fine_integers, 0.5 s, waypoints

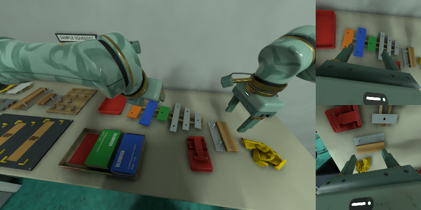R 432 -261 953, 0 0 -100, 100 -1 0, 74. L 485 31 1008, 61 -19 -77, -30 -95 -1, 83. Base. Camera 209 0 1238, 71 1 -71, 1 -100 0
43248,-26096,95336,-22291,-22098,14,7407,48517,3127,100823,28318,-4442,10278,8333,0,0,0

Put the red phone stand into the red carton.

43222,-26050,95275,-22292,-22102,27,7407,48573,3213,100802,28396,-4484,10291,8333,3490,-3775,-899
